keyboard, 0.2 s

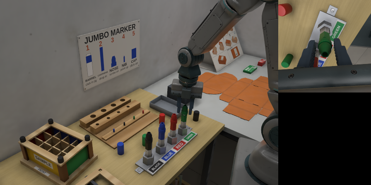R 176 542 821, 0 100 0, 97 0 -24, 33. Camera 652, 0 49 87, 100 0 0

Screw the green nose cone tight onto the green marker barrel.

> i1 q23
